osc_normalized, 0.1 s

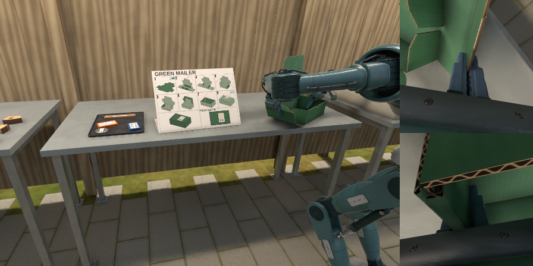R 537 -131 30, 41 10 -91, -25 97 -1, 9. L 444 219 78, 13 -52 -84, -21 82 -53, 3. Base. Camera -340 1105 475, 79 -44 -42, -48 -88 1

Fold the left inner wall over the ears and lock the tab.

[0.000, 0.000, 0.000, 0.000, 0.000, 0.000, 1.00, 0.000, 0.000, 0.000, 0.000, 0.000, 0.000, 1.00, 0.000, 0.000, 0.000]
